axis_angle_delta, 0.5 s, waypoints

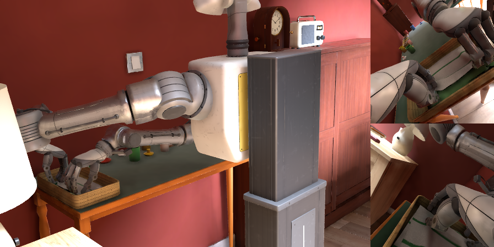R 468 336 43, 0 40 -92, 0 92 40, 18, tips 16 34 134, 25 68 135, 6 67 136, -12 68 132. L 621 342 43, 0 7 -100, 1 100 7, 17, tips 16 -34 134, 25 -67 135, 6 -68 135, -11 -68 131. Base. Camera -801 976 596, 73 -64 -24, -67 -74 -4

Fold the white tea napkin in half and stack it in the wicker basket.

right position: 0.0 -0.2 3.4; rotation: -1.00 0.03 0.00 7.7; gripper: 1.7; thumb: 0.0 0.1 0.0; index: 0.1 0.0 0.0; middle: 0.0 0.0 0.0; ring: 0.0 0.0 0.0
left position: -0.1 -0.3 3.4; rotation: -0.99 -0.09 0.12 2.3; gripper: 1.8; thumb: 0.0 0.0 0.0; index: 0.0 0.0 0.0; middle: 0.0 0.1 0.0; ring: 0.0 0.0 0.0
base: 0.0 0.0 0.0
